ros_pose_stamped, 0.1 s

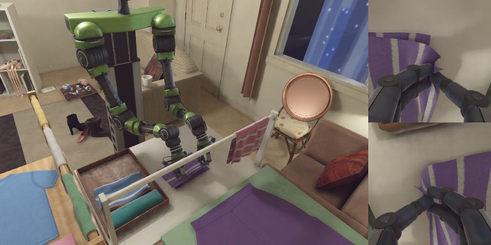R 684 -73 80, 14 0 -99, -99 7 -14, 0, tips 0 -4 144, 12 5 146, -12 1 145. L 685 92 80, 14 0 -99, 99 2 14, 0, tips 0 9 146, 12 -4 147, -12 -4 147. Base. Camera 1307 -562 1004, -63 50 -59, 60 80 5
right_pose: {position: {x: 0.6837, y: -0.0729, z: 0.0802}, orientation: {x: -0.681, y: 0.729, z: -0.046, w: 0.051}}
right_gripper: {position: 0.0000}
right_thumb: {thumb_x: 0.0000, thumb_y: -0.0036, thumb_z: 0.1442}
right_index: {index_x: 0.0115, index_y: 0.0053, index_z: 0.1463}
right_middle: {middle_x: -0.0115, middle_y: 0.0011, middle_z: 0.1450}
left_pose: {position: {x: 0.6846, y: 0.0918, z: 0.0800}, orientation: {x: 0.700, y: 0.711, z: 0.049, w: 0.050}}
left_gripper: {position: 0.0000}
left_thumb: {thumb_x: 0.0000, thumb_y: 0.0093, thumb_z: 0.1460}
left_index: {index_x: 0.0115, index_y: -0.0036, index_z: 0.1467}
left_middle: {middle_x: -0.0115, middle_y: -0.0041, middle_z: 0.1471}
base: {forward: 0.0000, left: 0.0000, turn_left: 0.000}

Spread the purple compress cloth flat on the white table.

right_pose: {position: {x: 0.6663, y: -0.0734, z: 0.1008}, orientation: {x: -0.680, y: 0.728, z: -0.058, w: 0.064}}
right_thumb: {thumb_x: 0.0000, thumb_y: 0.0154, thumb_z: 0.1328}
right_index: {index_x: 0.0115, index_y: -0.0110, index_z: 0.1381}
right_middle: {middle_x: -0.0115, middle_y: -0.0109, middle_z: 0.1388}
left_pose: {position: {x: 0.6659, y: 0.0921, z: 0.1016}, orientation: {x: 0.699, y: 0.710, z: 0.061, w: 0.058}}
left_thumb: {thumb_x: 0.0000, thumb_y: -0.0138, thumb_z: 0.1335}
left_index: {index_x: 0.0115, index_y: 0.0133, index_z: 0.1377}
left_middle: {middle_x: -0.0115, middle_y: 0.0144, middle_z: 0.1375}
